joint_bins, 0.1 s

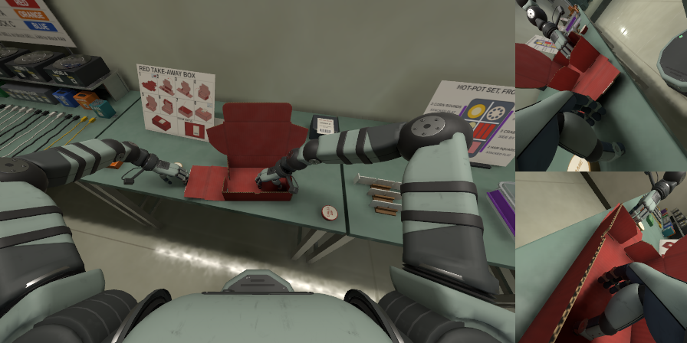R joints 112 20 41 99 14 -12 -85, 478 -46 839, 0 -11 -99, 22 97 -10, 66, tips 13 0 104, 18 78 106, 3 79 105, -11 79 102. L joints 110 48 29 73 16 -54 -129, 504 331 836, 2 -1 -100, -5 100 -1, 48, tips 13 -9 105, 18 -70 105, 3 -70 106, -11 -70 102. Torso joints 708. Base. Head 0 54. Camera 124 1 1432, 59 0 -81, 0 -100 0

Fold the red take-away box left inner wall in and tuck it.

128 128 128 128 128 128 128 223 128 128 128 128 128 128 128 128 128 128 128 128 123 130 134 123 123 121 130 153 128 128 128 128 128 128 128 128 128 128 128 128 128 128 128 128 128 128
